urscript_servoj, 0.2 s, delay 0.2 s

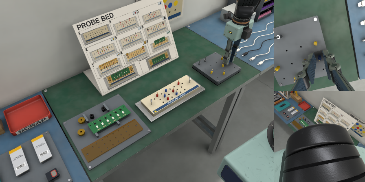R joints 28 55 -11 88 14 38 -49, 478 -319 46, 0 0 -100, 6 -100 0, 20. Torso joints 426. Base. Camera -8 411 690, 61 -32 -72, -51 -86 -5
servoj([0.4890, 0.9560, -0.1870, 1.5441, 0.2449, 0.6690, -0.8504])
rq_move(219)
set_torso([0.426])
set_base([0.000, 0.000, 0.0000])

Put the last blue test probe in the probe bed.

rq_move(255)
